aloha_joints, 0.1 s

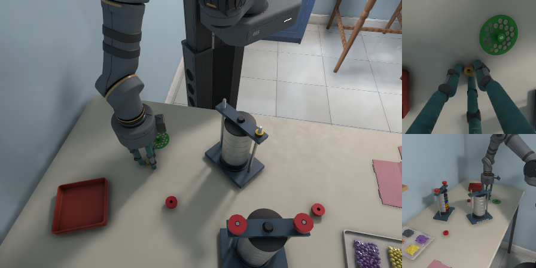R joints 63 6 50 106 -7 28 -112, 264 -481 16, 0 0 -100, -60 80 1, 31. Torso joints 796. Base. Camera 668 -539 657, -50 30 -81, 54 84 -2
[1.094, 0.106, 0.874, 1.859, -0.129, 0.480, -1.956, 0.24, 0.796, 0.000, 0.000, 0.000]

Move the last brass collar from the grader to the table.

[1.089, 0.101, 0.820, 1.878, -0.140, 0.520, -1.962, 0.24, 0.796, 0.000, 0.000, 0.000]
